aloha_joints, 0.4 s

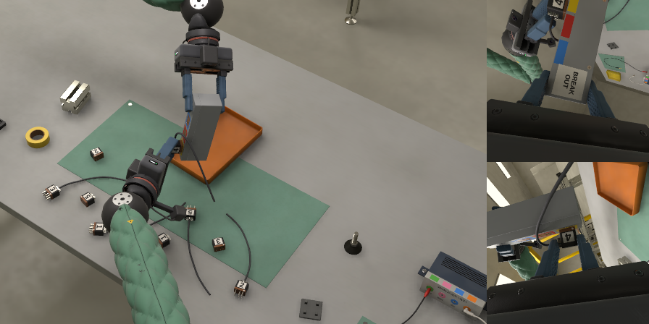R joints 91 19 -102 123 -6 -39 18, 611 289 216, 43 89 -14, -24 -4 -97, 30. L joints -43 113 41 109 162 -59 -63, 686 315 311, -3 -85 -53, 96 13 -26, 57. Torso joints 648. Camera 624 -782 1411, 9 65 -76, 99 -10 3
[-0.748, 1.973, 0.723, 1.907, 2.827, -1.021, -1.093, 0.51, 1.585, 0.335, -1.784, 2.138, -0.110, -0.678, 0.319, 0.27, 0.648]

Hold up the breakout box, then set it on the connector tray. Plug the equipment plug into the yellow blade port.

[-0.754, 1.982, 0.720, 1.897, 2.850, -1.058, -1.073, 0.41, 1.585, 0.332, -1.784, 2.130, -0.097, -0.689, 0.323, 0.00, 0.649]
